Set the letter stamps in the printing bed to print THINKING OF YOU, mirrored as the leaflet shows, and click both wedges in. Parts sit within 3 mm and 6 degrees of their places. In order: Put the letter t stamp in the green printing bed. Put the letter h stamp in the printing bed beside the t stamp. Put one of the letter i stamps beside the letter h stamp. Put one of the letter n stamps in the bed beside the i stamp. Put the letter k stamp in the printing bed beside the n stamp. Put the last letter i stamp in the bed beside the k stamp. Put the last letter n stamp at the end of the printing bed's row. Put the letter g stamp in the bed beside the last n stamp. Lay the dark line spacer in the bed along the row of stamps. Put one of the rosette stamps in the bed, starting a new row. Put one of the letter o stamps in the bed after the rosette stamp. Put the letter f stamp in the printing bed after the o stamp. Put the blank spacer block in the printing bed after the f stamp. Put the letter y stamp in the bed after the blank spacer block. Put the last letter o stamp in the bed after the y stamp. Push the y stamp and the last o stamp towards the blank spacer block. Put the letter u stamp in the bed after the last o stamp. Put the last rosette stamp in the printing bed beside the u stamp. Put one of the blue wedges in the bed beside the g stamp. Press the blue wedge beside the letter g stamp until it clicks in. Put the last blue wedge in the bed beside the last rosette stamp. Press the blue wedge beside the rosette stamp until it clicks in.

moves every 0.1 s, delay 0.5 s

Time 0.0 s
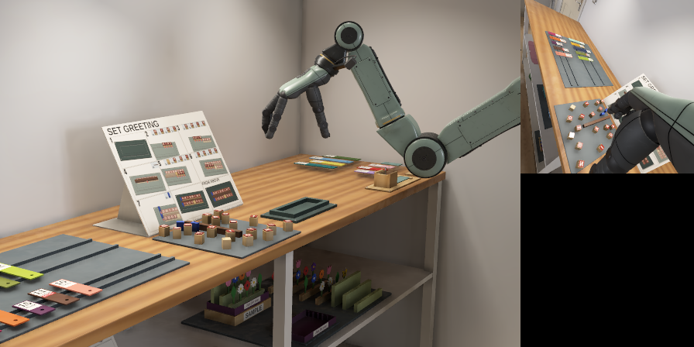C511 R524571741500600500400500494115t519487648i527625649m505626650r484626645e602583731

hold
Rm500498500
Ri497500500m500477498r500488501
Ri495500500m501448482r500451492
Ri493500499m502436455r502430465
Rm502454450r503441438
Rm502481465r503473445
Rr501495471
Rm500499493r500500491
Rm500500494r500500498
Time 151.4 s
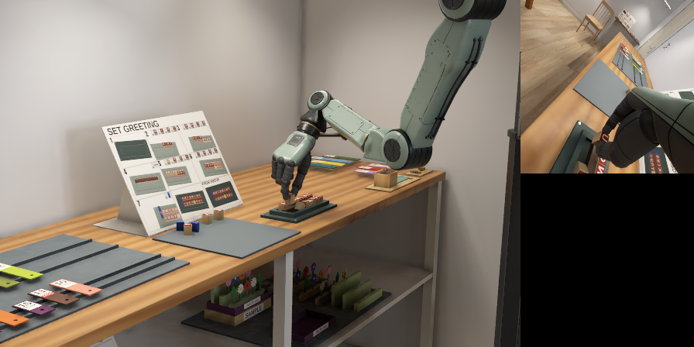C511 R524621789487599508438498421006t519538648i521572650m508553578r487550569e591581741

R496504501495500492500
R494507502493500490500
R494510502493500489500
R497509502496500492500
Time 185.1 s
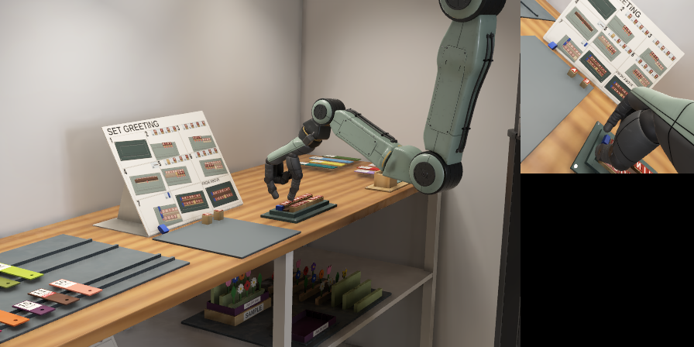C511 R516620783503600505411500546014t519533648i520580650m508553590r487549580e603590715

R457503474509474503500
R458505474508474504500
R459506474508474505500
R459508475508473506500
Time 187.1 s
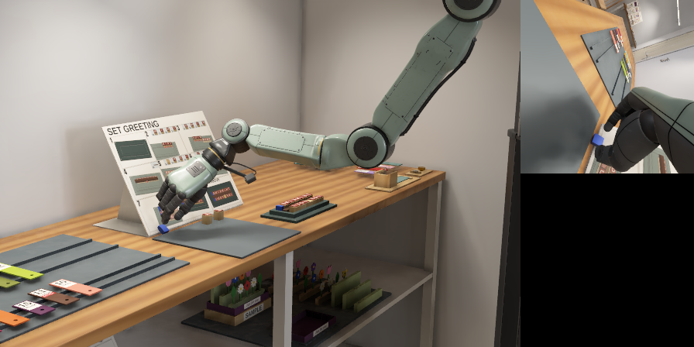C511 R447627746455584530441497419016t519532648i520581650m508553590r487549580e567576723

R498504502
R498503501t501502500i500499500
Rt500505500i500496500
hold
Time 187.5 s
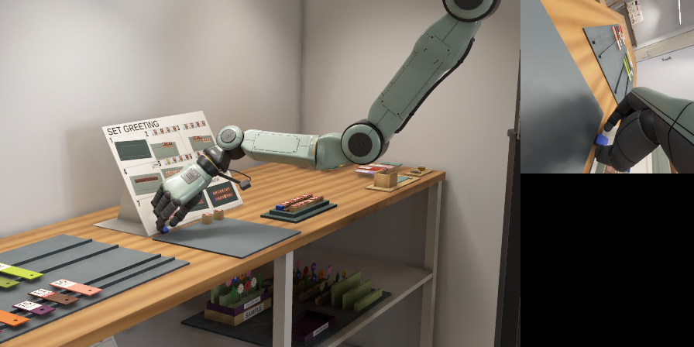C511 R443632746455584530441498419016t519532648i520581650m508553590r487549580e563574724

Rt500504500i500496500
Rt500503500i500496500
Rt500503500i500496500
Rt500501500i500499500
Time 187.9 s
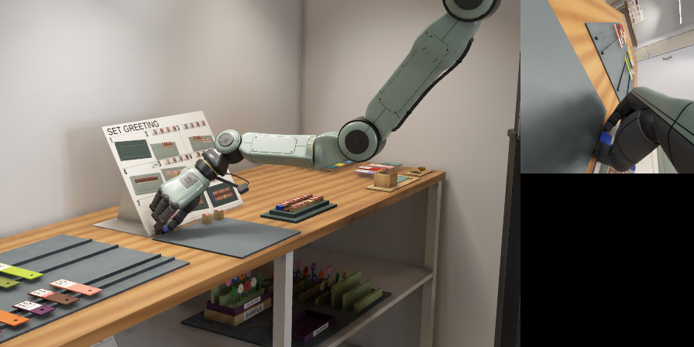C511 R442634747455584530441497419015t519532648i520580650m508553590r487549580e561573725

Rt501503499i501496499m500500497r500500497
Rm500499496r500500496
R502497499t500503499
R504493498m500500496r500500497
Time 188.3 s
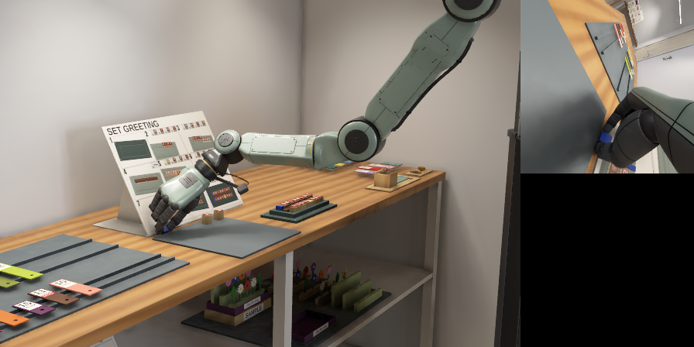C511 R442634747455584530441497419008t519537648i521576650m508553590r487549580e561573725

R505488497r500501497
R506484496m500501497
R506481496
R505481497
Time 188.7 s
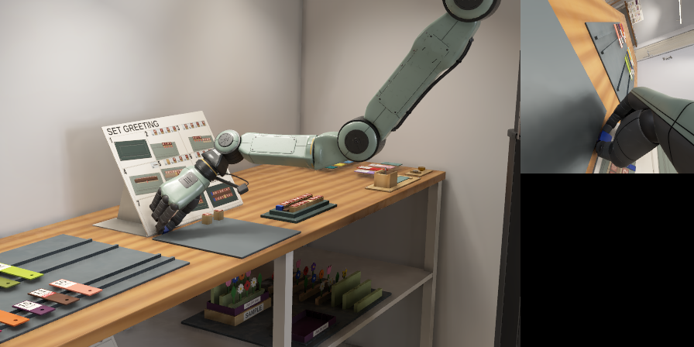C511 R442634747455584530441497419005t520539648i521574650m508552587r487549577e561573725

R503489498
Rt501504499i500496499r500500499
Rt501503499i500497499m500500499
Rt501503500
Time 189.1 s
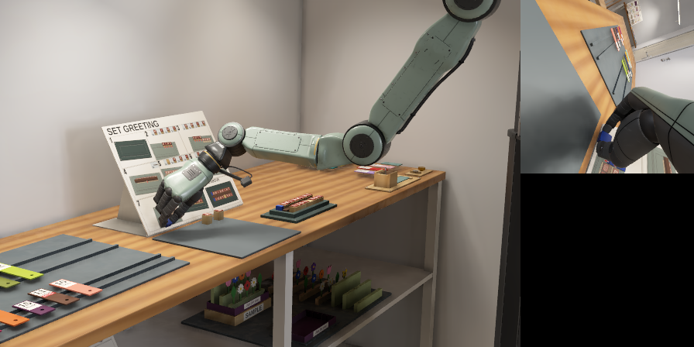C511 R445628746455584530441497419006t519539648i521574650m508553583r487550574e564575724

R501499500
R507497501498505498500t500503500
R515495502496511495500
R523494503494517492500
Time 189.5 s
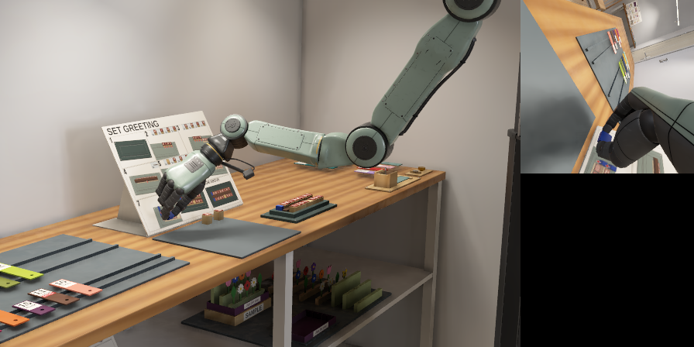C511 R446624745455584530441497419006t520539648i521574650m508553582r487550573e566576723

R530494504491521490500
R534495505489524490500
R536498506488526490500t500504499
R537501507487527491500t500505498i500496499
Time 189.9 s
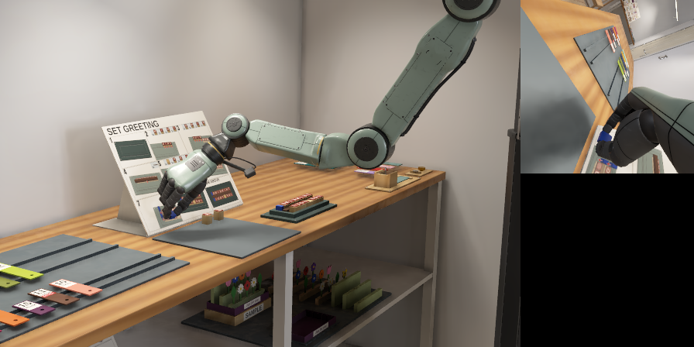C511 R448623745459586531436497423006t520539649i521574650m508553582r487550573e567577723

R537504508486526493500i500495499m500500499r500500499
R536508508486525494500t501506499i501494499m500500498r500501498
R535510507487523495500m500500497r500501498
R528509506489519497500r500501498
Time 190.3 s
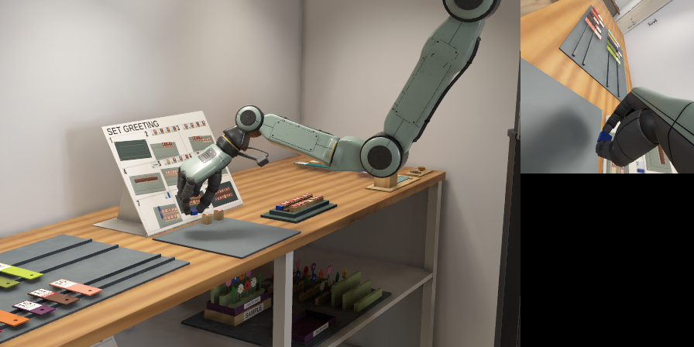C511 R463621747481594527414497448006t520539649i521574650m508553582r487550573e574581720

R520509504492514498500
R510512502496507499500
R503516501t500503499i500496499
R500514500i500497499m500500501r500499501
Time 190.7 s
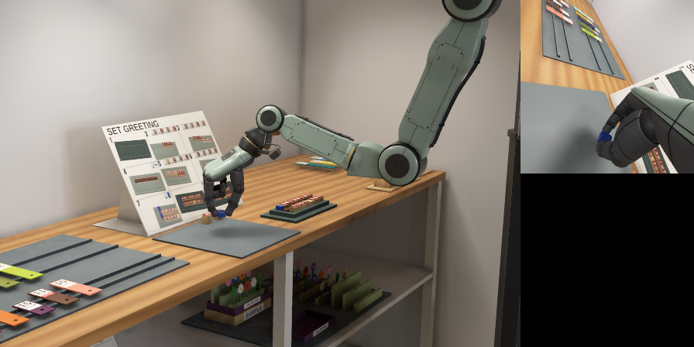C511 R480623749497599510401499486005t520539648i521574650m508553580r487550571e585585717

R500510500t500502499i500498499
R500506500t500501500i500499500r500500501
R500503500t500501500i501500500m500500499r500501499
R500501499t500499500i500501500m500500499
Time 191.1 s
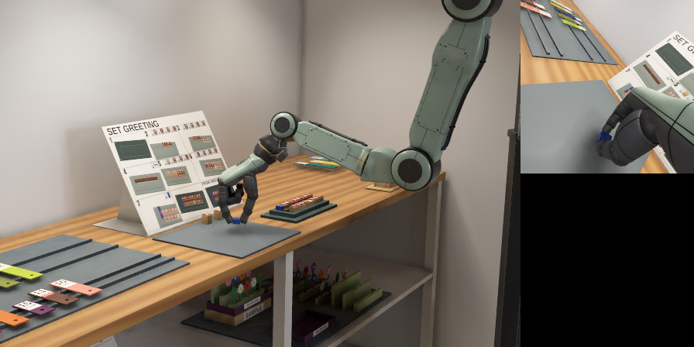C511 R487628750500600500400500503005t520539649i521574650m508553579r487551570e592588715

hold
Rt500499500i499501500
Rt500497500i499504500
R500498500t500495500i499506500
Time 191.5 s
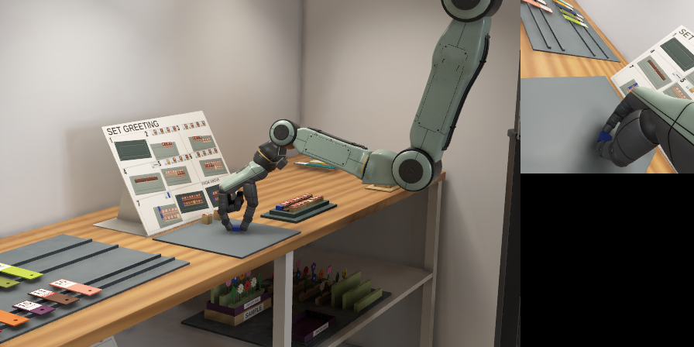C511 R487632750500600500400500503006t520538649i521574650m508553579r487550571e593588715

R500495500t501495500i500507500
R500492501t500497500i500502500m500500502r500499503
R500491500501500500500m500498505r500498506
R500492499505500500500t500499500m500500507r500498507
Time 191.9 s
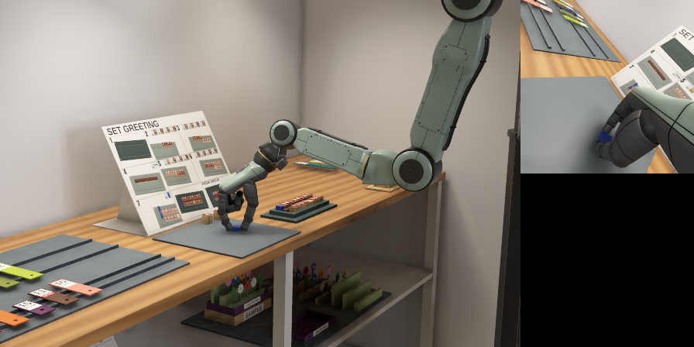C511 R487632750500600500400500503008t519537649i521575650m508553579r487551570e593588715

R500495498511500500500m500500503r500499506
R500498495517500501500m500500503
R500498495523500501500m499500503r500500502
R500497495526500501500
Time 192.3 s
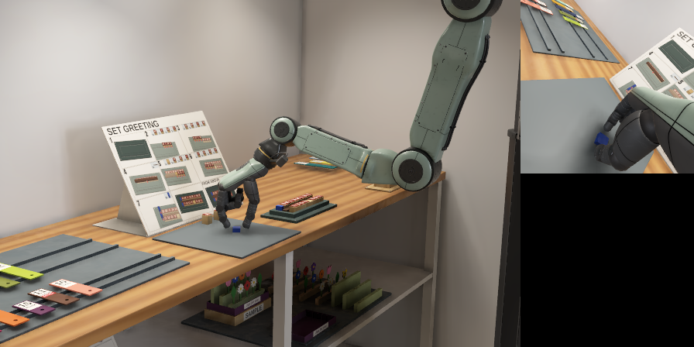C511 R487630750500600500400500503016t520532649i521581650m508553580r487550571e593588715

R499498494527500501500m500500503r500500501
R499499495526500501500m500500503
R500500495525499502500
R500500496520499501500
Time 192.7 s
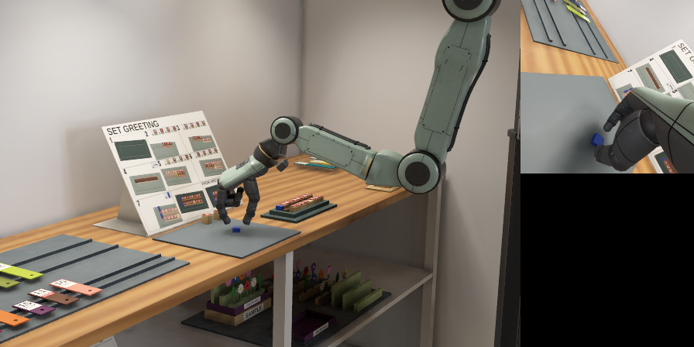C511 R487628749500598520400499503015t520532649i521580650m508552585r487549578e595589712

R500500497514500501500
R500501499508500500500
hold
hold
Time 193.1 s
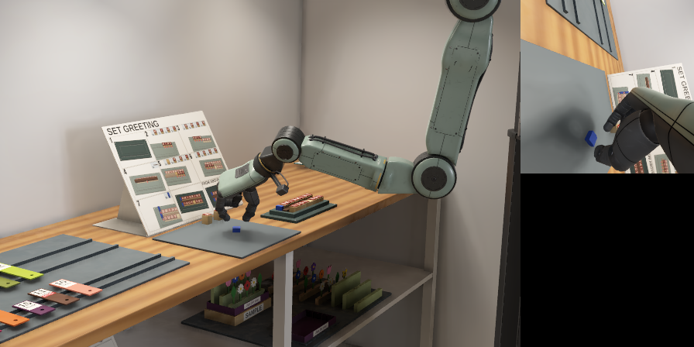C511 R487626749499582557400498502015t520532649i521580650m508552589r487549579e601590706

hold
R501505499
R501510499
R501512500
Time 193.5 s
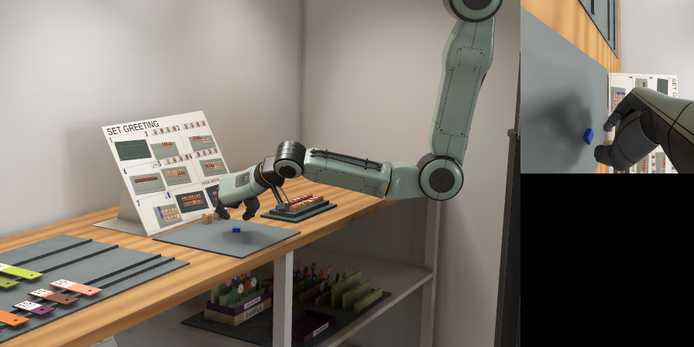C511 R487626749499570571400497501016t520532649i521580650m508552590r487549579e603590704

R500511500
R500509500
R500506500
R501504500
R500503500t500502500i500499500
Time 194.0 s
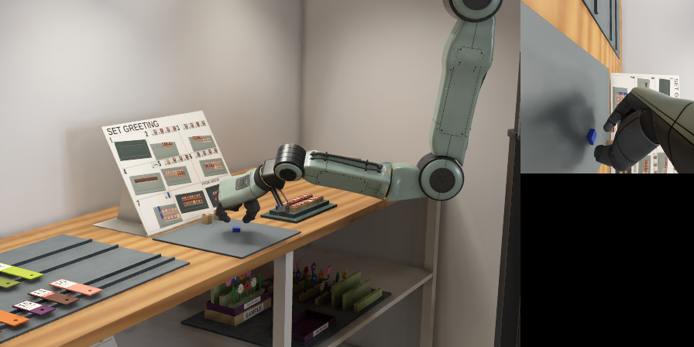C511 R487628748499571571400497501016t520532649i521580650m508552590r487549579e604591704

Rt500505500i500495500
hold
Rt500506500i500495500
Rt501506500i501496500
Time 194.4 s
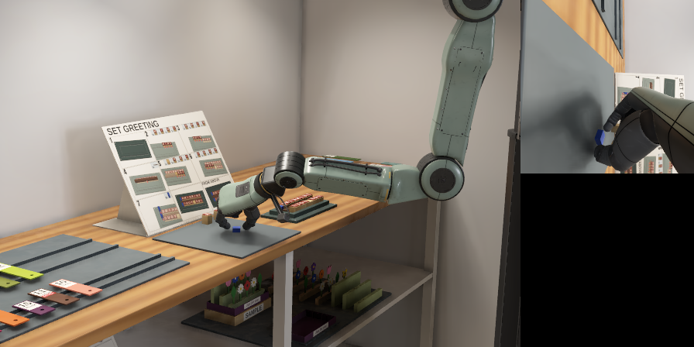C511 R487632748499571571400497501016t520532649i521580650m508552590r487549579e604591704

Rt501503499
Rt501505499i501494499m500500497r500500498
Rt501505498m500499496r500500496
R501500500t500504499
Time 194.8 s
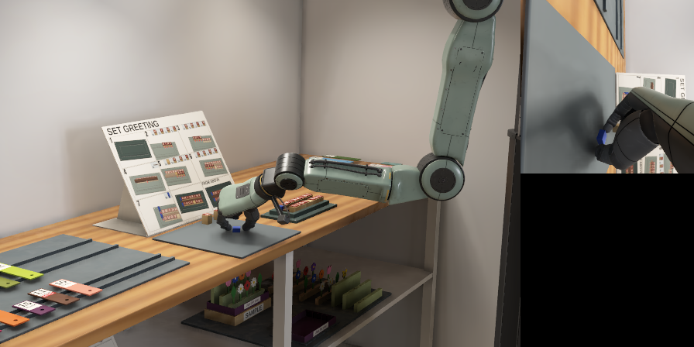C511 R487633748499571571400497501011t519534649i521577650m508552590r487549579e604591704

R501496500m500500496r500500497
R500491500r500501497
R499485500
R500483500499500500500
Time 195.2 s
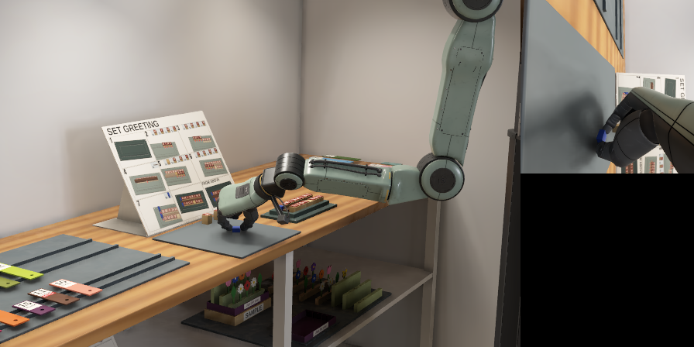C511 R487633748499571571400497501006t519538648i521575650m508552589r487549579e604591704

R500488501494501500500m500501499
R500495503488501500500
R499498505481501499500
R499498506476502499500
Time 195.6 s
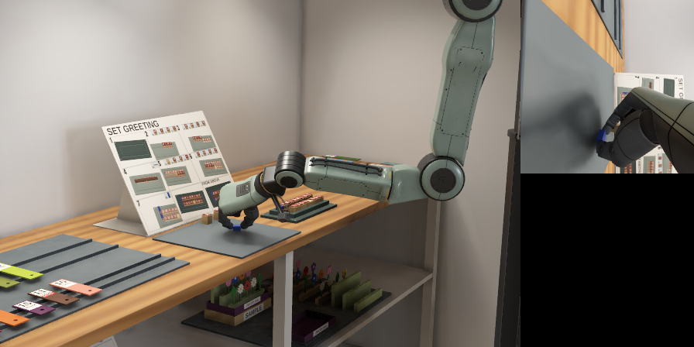C511 R487631748499571571400497501005t519539648i521573650m508552584r487549574e604591704

R499498507473502499500
R500498507471502499500
R500498507470502500500t501505499i500495498m500500499r500500499
R500500508470502500500t501506499i501494498m500500498
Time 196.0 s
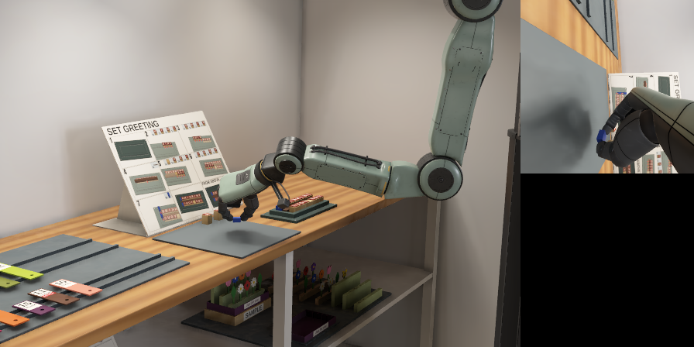C511 R487626748499577564400497502005t519538648i521573650m508553583r487550573e603590705

R500501508470501500500i501494498m500500497r500501498
R500501508470501500500m500500497r500501498
R500502508470502500500r500501498
R500503507470502500500m500500498
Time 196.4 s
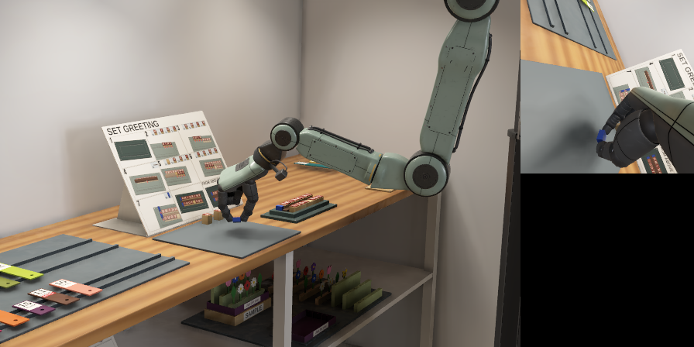C511 R487627750501596529400499506006t519539648i521573650m508553583r487550573e597589709

R501504507470502501500
R501504507472502501500
R500503505477502501500
R500502503483501500500
